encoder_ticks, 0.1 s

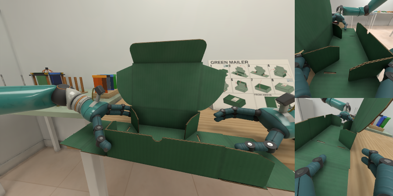R joints 34 54 -10 92 121 -70 -9, 473 -198 818, 8 94 -34, 95 3 30, 88, tips 0 -53 146, 12 52 147, -12 52 147. L joints 48 59 -34 96 128 -59 7, 457 107 820, -8 -93 -36, -100 9 -3, 126, tips 0 95 131, 12 -86 138, -12 -81 141. Torso joints 410. Base. Head 7 16. Camera 192 11 986, 96 12 -27, 12 -99 0
2430,2662,1935,3093,3426,1246,1949,88,0,-53,146,12,52,147,-12,52,147,2594,2717,1660,3142,3506,1373,2124,126,0,95,131,12,-86,138,-12,-81,141,410,0,0,2048,2126,2227

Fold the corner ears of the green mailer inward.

2387,2695,1945,3126,3447,1274,2035,92,0,-55,146,12,54,147,-12,55,147,2593,2715,1659,3140,3506,1372,2122,126,0,91,134,12,-85,139,-12,-75,144,410,0,0,2048,2125,2226
